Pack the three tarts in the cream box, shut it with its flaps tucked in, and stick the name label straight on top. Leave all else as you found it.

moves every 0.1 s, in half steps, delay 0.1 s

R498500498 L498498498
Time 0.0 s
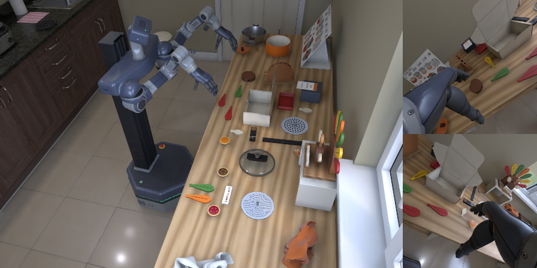C543 R481761608500600500594500466096t515488623i521606624m504606625r487607622l472604602e428762661 L514759708500600500406500534096t515512623i521394624m504394625r487393622l472396602e451754766

hold
Ri501500500r500489501l500498501
R496498500i502500500m501500500r500458494l502476507 L496498500
Rm502500500r502436467l506446496
Rm502500500r503448447l507438468
Ri501500500r502476454l504461454
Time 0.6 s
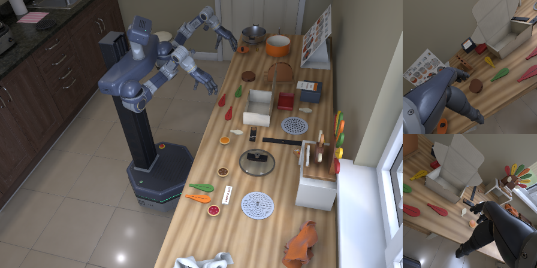C543 R481761608500600500594500466096t515488623i523605624m505606625r488565615l474579609e428762661 L514759708499600500406500534096t515512623i521394624m504394625r487393622l472396602e451754766

Rr501496475l502487462
Rr500500493l500501483
hold
Rr500500498
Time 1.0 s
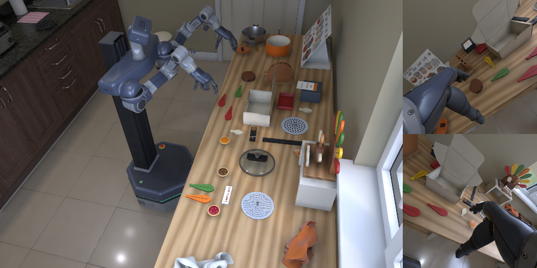C543 R481761608500600500594500466096t515488623i524605624m506606625r490540568l478539562e428762661 L514759708499600500406500534096t515512623i521394624m504394625r487393622l472396602e451754766

Rl501500499 Li501500500r500511501l500502501
Li502500500m501500500r500542494l502524507
Lm502500500r502564467l506554496
Li502500500r503553448l507562468
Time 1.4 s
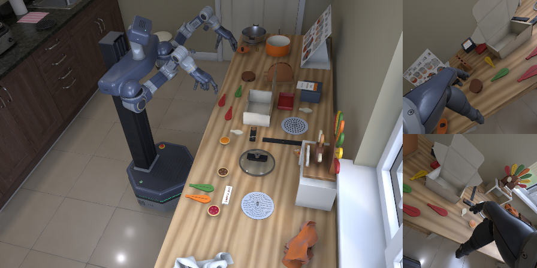C543 R481761608500600500594500466096t515488623i524605624m506606625r490540566l479539560e428762661 L514759708499600500406500534096t515512623i522395624m504394625r487421621l473409608e451754766

Lr502525453l504539454
Ll502513465
Ll501500485
Lr500499497l501500497
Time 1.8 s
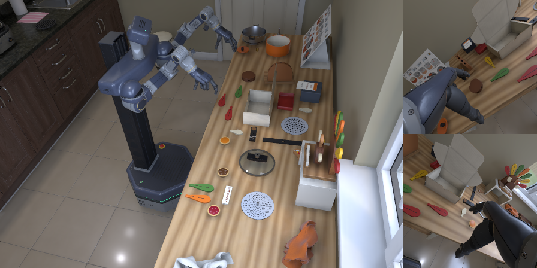C543 R481761608500600500594500466096t515488623i524605624m506606625r490540566l479539560e428762661 L514759708499600500406500534096t515512623i524395624m506394625r490460568l478461565e451754766

R498496498 L498494498r500500498l501500498
R498486498e500486500 L498484498l500500498e500488500
R496472498e500474500 L496472498e500474500
R496460500e500464500 L496460500l500500498e500464500
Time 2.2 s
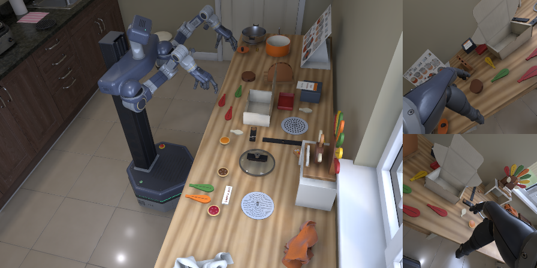C543 R482758608500600500594500466096t515488623i524605624m506606625r490540566l479539560e428760661 L514757708499600500406500534096t515512623i524395624m506394625r490460566l479461562e451753766

R496454498e502458498 L496452500e502460498
R498460498e502462498 L498458498e502464498
R498470498e500472500 L498470498l500500499e502472500
R498466498e500468500 L498466498e502468500
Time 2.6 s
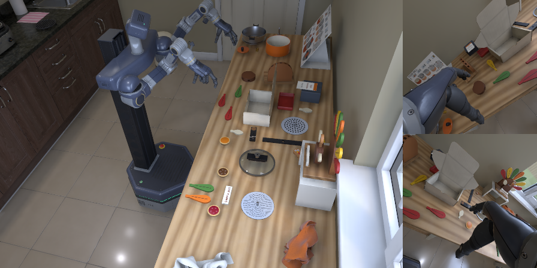C543 R481749608500600500594500466096t515488623i524605624m506606625r490540566l479539560e428752660 L514748708500600500406500534096t515512623i524395624m506394625r490460566l479461560e451744765

R498462500e500464500 L496462498e500464500
R496464498e500466500 L496464498e500466500
R496468498e500468500 L496466500e500470500
R496470498e500472500 L498470500e500472500
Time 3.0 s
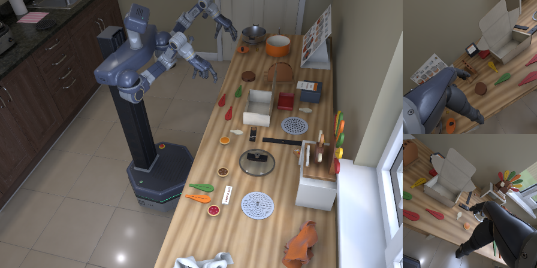C543 R481742608500600500594500466096t515488623i524605624m506606625r490540566l479539560e428744660 L514740708500600500406500534096t515512623i524395624m506394625r490460566l478461560e451736765

R498470500e500472500 L498470498e500472500
R498472500e500474500 L498472498e500472500
R496472498e500474500 L496470498e500474502
R496468498e500468500 L496466498e500470502
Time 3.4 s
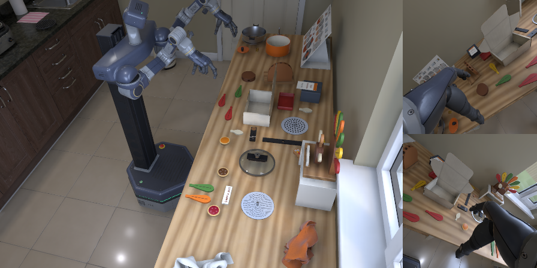C543 R481735608500600500594500466096t515488623i524605624m506606625r490540566l479539560e428738660 L514734708499600500406500534096t515512623i524395624m506394625r490460566l478461560e451730765

R496460498e500462500 L496460498e502464500
R496460498e500462500 L496460500e500462500
R498468498e498468502 L498468500e498468502
R498482498e498480502 L498480498e498478502
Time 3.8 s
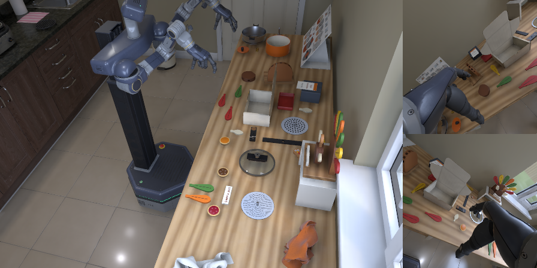C543 R481727608500600500594500466096t515488623i524605624m506606625r490540566l479539560e428729660 L514725708500600500406500534096t515512623i524395624m506394625r490460566l478461560e451722765

hold
hold
hold
hold
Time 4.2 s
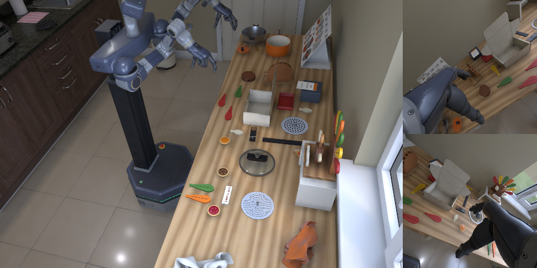C543 R482726608500600500594500466096t515488623i524605624m506606625r490540566l479539560e428727661 L514724708499600500406500534096t515512623i524395624m506394625r490460566l478461560e451719766

hold
Le512514498
Le528530493
Le532532489
hold
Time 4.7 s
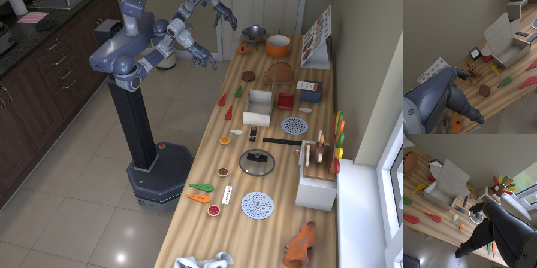C543 R481726608500600500594500466096t515488623i524605624m506606625r490540566l479539560e428727661 L514724708500600500406500534096t515512623i524395624m506394625r490460566l478461560e454722765

hold
hold
hold
hold
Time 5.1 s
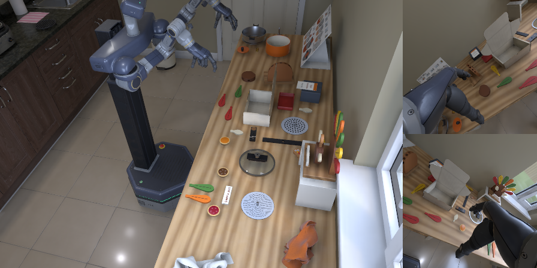C543 R482726608500600500594500466096t515488623i524605624m506606625r490540566l479539560e428727661 L514724708499600500406500534096t515512623i524395624m506394625r490460566l478461560e456724764

hold
Re510512494
Re526526483
Re528528479
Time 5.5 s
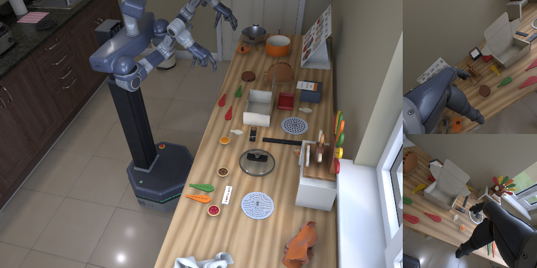C543 R482726608500600500594500466096t515488623i524605624m506606625r490540566l479539560e429728660 L514724708499600500406500534096t515512623i524395624m506394625r490460566l478461560e456724764

hold
hold
hold
R496498500 L496498500
